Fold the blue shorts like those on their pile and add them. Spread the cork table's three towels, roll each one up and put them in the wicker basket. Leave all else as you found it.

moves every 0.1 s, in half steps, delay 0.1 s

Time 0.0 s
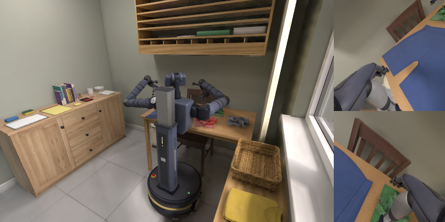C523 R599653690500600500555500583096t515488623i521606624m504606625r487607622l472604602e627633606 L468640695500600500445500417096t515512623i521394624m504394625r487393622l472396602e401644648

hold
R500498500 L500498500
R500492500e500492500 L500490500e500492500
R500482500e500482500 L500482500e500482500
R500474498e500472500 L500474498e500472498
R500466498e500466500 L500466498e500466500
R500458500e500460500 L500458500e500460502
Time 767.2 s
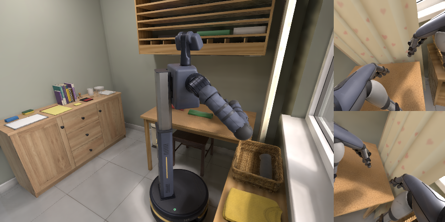C523 R634654544497598521591494542096t515490624i521603625m504603626r487604621l472601604e600616443 L626654577508598480401506492096t515510624i521398626m504397625r487397622l472398604e552617652

B500500584
B500500582
B500500580
L500500500 B500500578
B500500575
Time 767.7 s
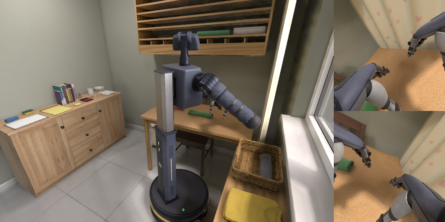C523 R625654579490598519573494568096t515490624i521603625m504603626r487604621l472601604e624616473 L607654608513598484408506462096t515510624i521398626m504397625r487397622l472398604e513617656

B500500572
B500500568
B500500563
B500500558
R502500498 B500500553
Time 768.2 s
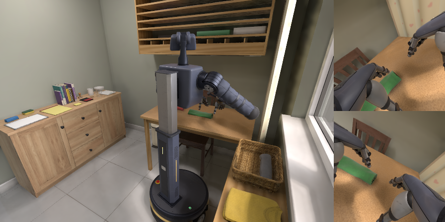C523 R610654605486598515553494585096t515490624i521603625m504603626r487604621l472601604e637616503 L584654628517598488421506439096t515510624i521398626m504397625r487397622l472398604e481617650

B500500547
L502500498 B500500541
B500500535
B500500529
B500500522
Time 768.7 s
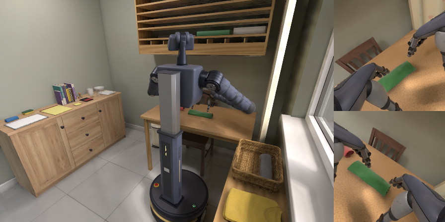C523 R596654620483598513537494593096t515490624i521603625m504603626r487604621l472601604e640616523 L567654638519598491433506426096t515510624i521398626m504397625r487397622l472398604e462617642

R500500498500502500500 B500500515
R502500498 L502500500 B500500508
hold
hold
hold
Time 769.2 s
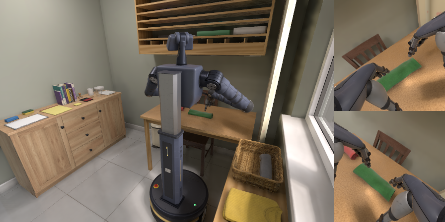C523 R592654623483598512533494594096t515490624i521603625m504603626r487604621l472601604e641616529 L562654640520598492437506423096t515510624i521398626m504397625r487397622l472398604e457617639

hold
R505506518 L505506520
R512512535498502502500 L512512537498502500500
R514516541 L516516545496502502500
R514516539498502500500 L516516543498502502500
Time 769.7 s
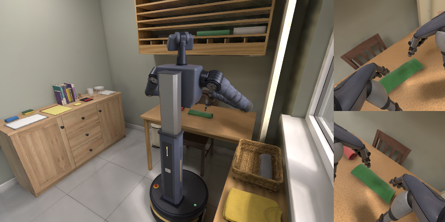C523 R594656628482598511534495594096t515490624i521603625m504603626r487604621l472601604e640617531 L564656645519598491436505423096t515510624i521398626m504397625r487397622l472398604e458616639

R512518537498502500500 L514518539498502500500
R512520533498504502500 L512518537498502500500
R510520532 L510520536498502502500
R510522532498502500500 L510524534498502502500
R510526532498502500500 L512526533498502500500
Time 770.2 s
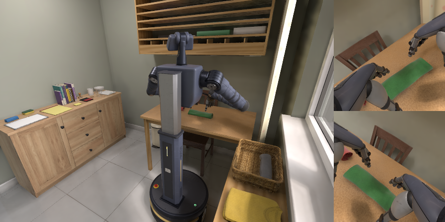C523 R597661637481598510536498593096t515490624i521603625m504603626r487604621l472601604e637618538 L568661656517598488434502425096t515510624i521398626m504397625r487397622l472398604e461615641

R510526532498502502500 L510526534498502500500
R508528530 L508530534498502502500
R507532528500502500500 L508532530498502502500
R507534522498504500500e489504519 L509532524498502500500e514498505
R505534516 L507532518498502500500
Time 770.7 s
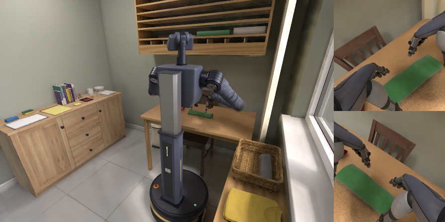C523 R599670646481598508538500592096t515490624i521603625m504603626r487604621l472601604e633620544 L570669664516598485433500426096t515510624i521398626m504397625r487397622l472398604e465616642

R504532510 L505534512
R502532504 L502534506
R502532502 L500532502
R502532502 L502530500
R502528500 L502528500
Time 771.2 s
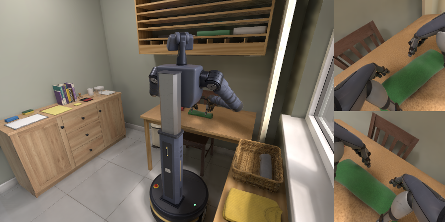C523 R600679648480598508539501592096t515490624i521603625m504603626r487604621l472601604e630622546 L571678666515598484432499427096t515510624i521398626m504397625r487397622l472398604e468617642

R500524500 L500526500
R500522500 L500522500
R500520500 L500518500
R500512500 L500510500
hold
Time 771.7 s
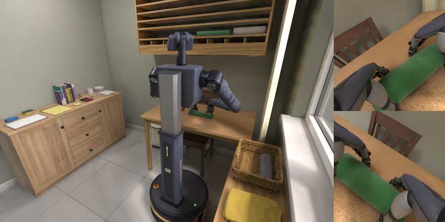C523 R600685648480598508539500592096t515490624i521603625m504603626r487604621l472601604e628624546 L571685666515598484432499427096t515510624i521398626m504397625r487397622l472398604e470620640

L500500500
hold
Rt500505501i500497501m500496500r500495500l500496502 Lt500496501i500502500m500504500r500504500l500503502
R502500500t500513501i500489501m500489500r500487500l500490505 L500500502t500488501i500510500m500512500r500512500l500510505
R504500504t500512500i500490500m500489500r500487500l500489504 L502500504t500488501
Rt499510499i500491499m500489500r500487500l500489503 L504500504502500500500t500490500i500506499m500512500r500511500l500509503
R502500506502500500500t499509499i500492499m500488500r500487500l500488501 L504500504t500492499i500507499m500512500r500512500l501510502
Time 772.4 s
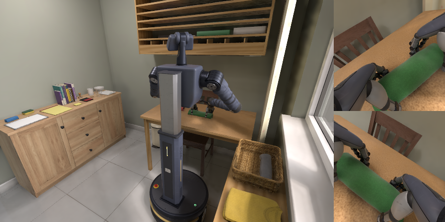C523 R601685648480598508539500592077t516502625i521593626m504594625r487593621l472591608e628624546 L572685667515598485432499427077t515499625i521408626m504407625r487407622l472406608e470620640

R502500504504500498500t500513500i500489500m500488500r500487500l500487500 L502502504504500498500t500492499i500510500m500512500r500512500l500514501
R502500504504500498500t500513500i500488500m500488500r500488500l500489500 L502500504504500496500t500491500i500510500m500512500r500512500l500513500
R500502504506500498500t500511500i500488500m500488500r500488500l500489500 L502502502506500496500t500489500i500511500m500512500r500512500l500511500
R500502502506500496500t500510500i500488500m500488500r500488500l500488500 L502502504506500496500t500489500i500511500m500512500r500512500l500511500
R502502500506500496500t500509500i500488500m500487500r500488500l500490500 L502502502506502496500t500490500i500512500m500513500r500513500l500512500
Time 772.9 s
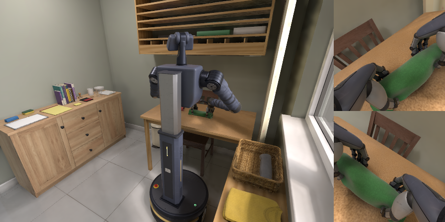C523 R601685649482598511539497592044t515518624i521577626m504575626r487573621l472573609e627625546 L572685668517598488432503427049t515486625i521421626m504425626r487425622l472425609e470621639

R502502502506500496500t500510500i500487500m500489500r500495500 L500502502506500496500t500490500i500513500m500508500r500506500l500505500
Rt500511500i500494500m500494500r500495500 L500502502504500498500t499489500m500506500r500506500l500505500
R500504500502500498500t499504500i500494500m500496500 L500502502504500498500t499488499i500507499m500504499
Rt499506499m500497499 L500502502t499495499m500504499r500508500l500507500
R502502500i500495499m500496499r500493500l500494500 Lt500491497i500507498m500506498r500508500l500507500
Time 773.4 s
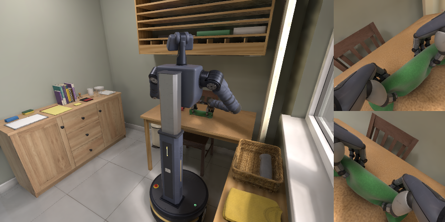C523 R602685650485598515539492592022t516527625i521565626m504563626r487562622l472563609e627626545 L573685669520598493432509427023t516475625i521436626m504437626r487438622l472437609e469622638

R502502500t500511497i499493498m500495498 Lt500487496i500509498m500506498
R500502502t500515496i499491497m500494498 L498500502
R500500502
L498500502
R502498500l500499500 L498500502m500504499l500501500
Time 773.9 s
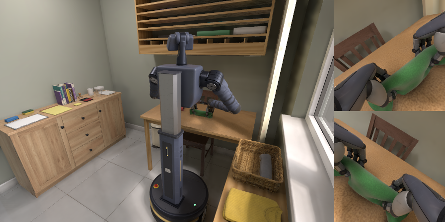C523 R601685650485598515539492592015t516530624i521560625m504560625r487556622l472557609e626626545 L573685669521598493432509427015t517471624i521440625m504441625r487445622l472443609e469622638

Rr500498500 L498498502498500502500r500501499
R502498500t500511498 L498498502t499490498i499507498r500502499
R502498500t500510498i500495499 L498498502
R502496500498500502500t500509498 L498496502t500490498m500504499l500501500
R500496500t499508498r500498499l500499500
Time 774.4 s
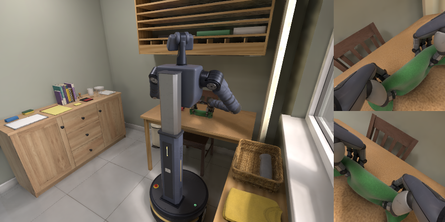C523 R602685650485598515539492592014t516531625i521560625m504559625r487555622l472556609e627626545 L573685669520598492432508427015t516470624i521440625m504441625r487446622l472444609e469622638

R500496500t499506498i500496499 L498496502t500490497m501505498r500502500
R502498498t499505498 L500496502498500502500
R502498498t499505499i500497500m500498500 L500496500t500492498l500501500
R502498498498502500500t499505499 Lm500504499
Rt499504499i499498499 L498498500
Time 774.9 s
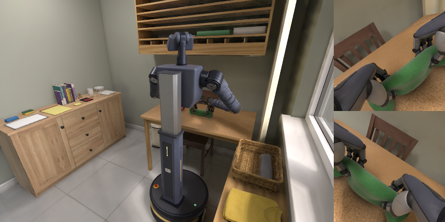C523 R602684650484598514539493592015t516529625i522560626m504559625r487554622l472555609e627625545 L573684669519598491432507427014t516470624i521440625m504442625r487447622l472445609e470621639

R500498500t499505499i499497499m500497499r501498500l501499500
R500498500 L498496502t499492499i500506499
Rt499505499 Lt499493499
L500498500498500500500t499493499
L500500500t499494499r501502500l500501500
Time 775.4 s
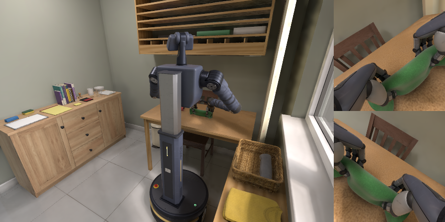C523 R602683650484598514539494592016t516529625i521560626m504558626r488552622l473554610e627625546 L573683669519598491432507427015t516471625i521440626m504442626r487447622l472446609e469621639

Rt499505499i500498499 Lt499495499i500505499
Lm500504499
Lt499495499r500502499l501501500
hold
R500498498 L500498500t499495499l500501500
R500492498e508490502 L498492500
R500486500e510488503 L498486500
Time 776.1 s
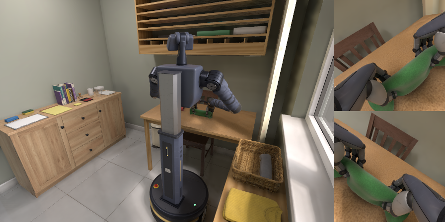C523 R602683650484598514539494592016t516529625i521560626m504558626r488552622l473554609e627625545 L573683669519598490432506427016t516472625i522440626m504443626r487449622l473448610e470621639

R500478502e510492501 L498480500
R500474500e510494499 L498474500t499495499
R500468498e510490499 L498466500
R500462498e512488499 L498462498
R500456496 L498458498
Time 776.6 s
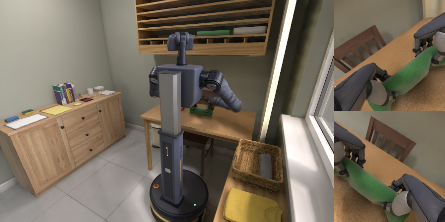C523 R601677650484598514540493592016t516529625i521560626m504558626r488552622l473554609e630623546 L573677669519598490432506427016t516473625i522440626m504443626r487449622l472448610e468619640

R500454496 L498454496
R498454496 L496454496
R496456494 L496456494e491480512
R495458488 L496458490
R497460480 L495458482
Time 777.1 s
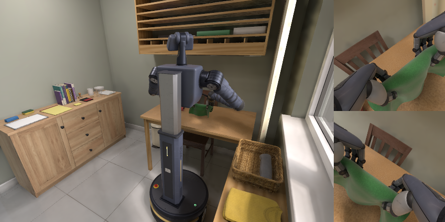C523 R601665649484598514539493592016t516529625i521560626m504558626r488552622l473554609e633620546 L572665668519598490432506427016t516473625i522440626m504443626r487449622l472448610e466614643

R495460472500498502500 L493460472500498500500
R492460466 L492460464i499504499
R492464460 L490464458
R492466458498498500500 L490466458
R492470460 L490470460
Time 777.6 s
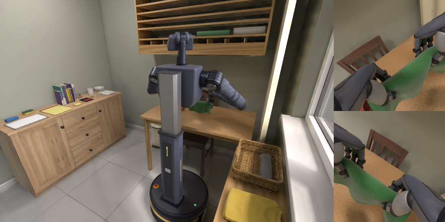C523 R599655641483598514539493592016t516529625i521560626m504558626r488552622l473554609e637617541 L570655660519598491433506426016t516473625i521440626m504443626r487449622l472448610e463613644

R492474462 L490474462
R490478462e515488481 L488478465500498502500
R492480462 L490480462
R492482464500498500500 L490482462
R492484462 L490484462e496498500
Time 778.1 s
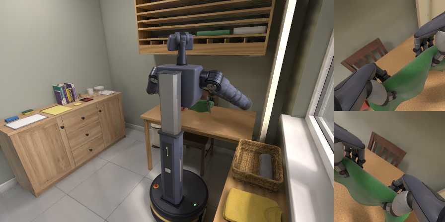C523 R596648631483598513538494592016t516529625i521560626m504558626r488552622l473554609e641615535 L567648649519598491433506426016t516473625i521440627m504443626r487449622l472448610e461613643

R490486462 L488486463e496498500
R490490464 L488488465e498502498
R495494478 L493494478e498502498
hold
hold
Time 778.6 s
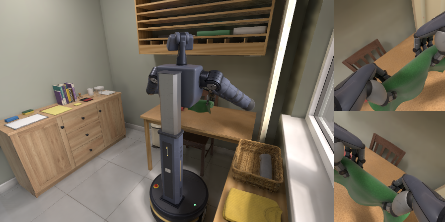C523 R594644622483598514537493593016t516529625i521560626m504558626r488552622l473554609e643614530 L565644640519598491433506426016t516473625i521440627m504443626r487449622l472448610e460613643

hold
L500500500
L500500500500498500500
L500500500
L500500500500500500500
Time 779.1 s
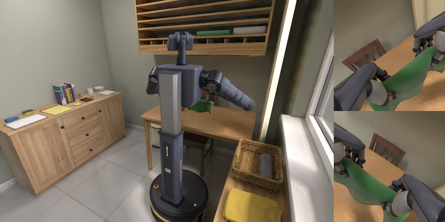C523 R594644622483598513537494593016t516529625i521560626m504558626r488552622l473554609e643613530 L565644640519598491434506425016t516473625i521440627m504443626r487449622l472448610e461613643

hold
hold
R500500500
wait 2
B500500498
B500500492
B500500484
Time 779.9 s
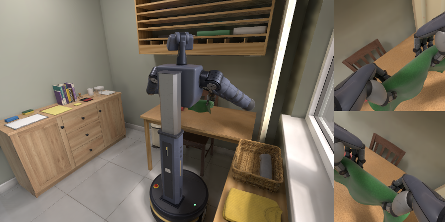C523 R594644622483598513538494592016t516529625i521560626m504558626r488552622l473554609e643613530 L565644640519598491433506426016t516473625i521440627m504443626r487449622l472448610e461613643

B500500477
B500500470
R502500500 B500500463
B500500457
R502500498 B500500451
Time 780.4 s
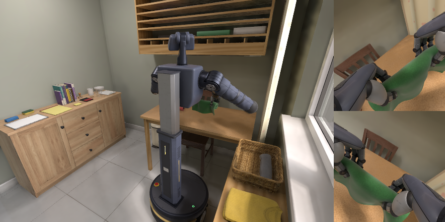C523 R603644613485598515547494588016t516529625i521560626m504558626r488552622l473554609e642613518 L576644634518598489426506433016t517473625i521440627m504443626r487449622l472448610e471613648

L502500500 B500500446
L502500498 B500500440
B500500436
L500500500500502500500 B500500431
R502500500 Lr500501500 B500500427
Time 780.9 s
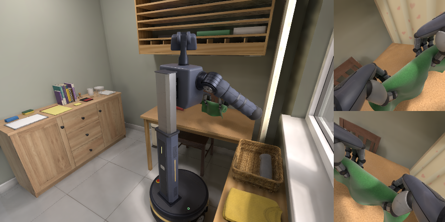C523 R619644592489598518566494575016t516529625i521560626m504558626r488552622l473554609e636613492 L597644619515598485413506451016t517473625i521441626m504443626r487449622l472448610e497614655

B500500424
L500498498 B500500421
R500500498 Lr500501500 B500500419
B500500417
B500500416
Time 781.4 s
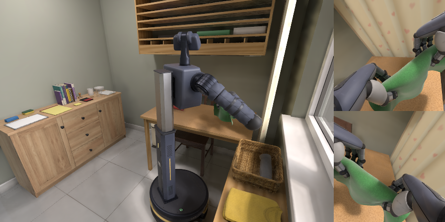C523 R632644560494598521585494553016t515529625i521560626m504558626r488552622l473554609e619613460 L619644592510598481402506480016t518473625i521441626m504443626r487450622l472448610e533613657

B500500416
Lm500503499 B500500416
B500500417
B500500418
Ll500501500 B500500420
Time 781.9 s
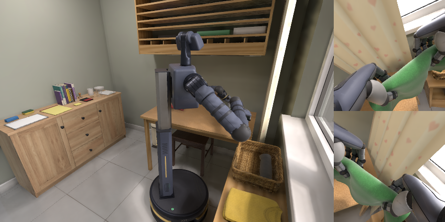C523 R634644524501598521597494524015t515529625i521560626m504558626r488552622l473554609e591613433 L632644558504598479401506511016t518473625i521441626m504444626r487450622l472448610e570613646

B500500422
B500500426
B500500430
B500500434
B500500439
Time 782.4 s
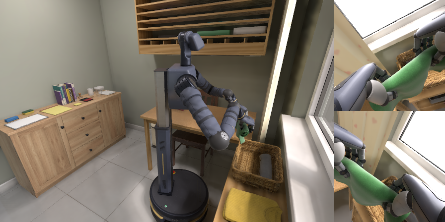C523 R627644492507598520600494496015t515529625i521560626m504558626r488552622l473554609e559613417 L635644526498598479408506539015t518473625i521441626m504444626r487450622l472449610e600613627

L500500502 B500500444
B500500450
R500500502 B500500456
B500500462
L500500504 B500500468
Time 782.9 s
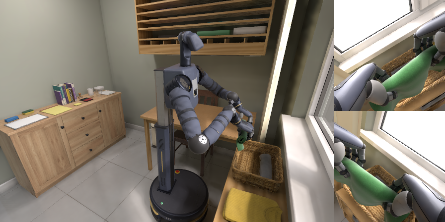C523 R617645472511598519597494476015t515529625i521560626m504558626r488552622l473554609e534613411 L631644504494598480417506556015t518473625i521441626m504444626r487450622l472449610e618613609

B500500475
L500498502 B500500482
R502498502 L500498502 B500500489
hold
hold
